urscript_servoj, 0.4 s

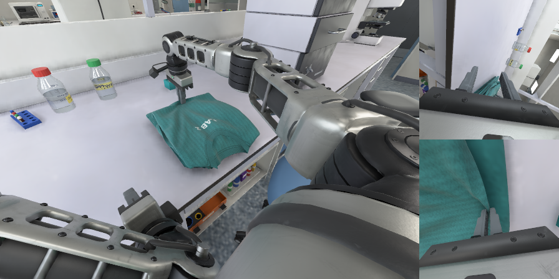R joints 91 36 -90 38 85 -85 98, 615 -409 75, 11 -9 -99, 99 -10 12, 7. L joints 97 -18 -114 123 42 -115 52, 321 -69 73, 89 -3 -45, 45 1 89, 49. Torso joints 415. Base. Head -45 41. Camera 100 -59 396, 54 -53 -66, -70 -71 0
servoj([1.5955, 0.6271, -1.5724, 0.6642, 1.4795, -1.4845, 1.7144]) # right
rq_move(240) # right
servoj([1.7014, -0.3162, -1.9921, 2.1512, 0.7288, -1.9990, 0.9053]) # left
rq_move(141) # left
set_torso([0.415])
set_base([0.000, 0.000, 0.0000])
set_head([-0.7785, 0.7199])

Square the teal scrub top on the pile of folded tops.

servoj([1.5848, 0.6335, -1.5634, 0.6873, 1.4592, -1.4184, 1.7379]) # right
rq_move(237) # right
set_base([0.000, 0.000, -0.0002])
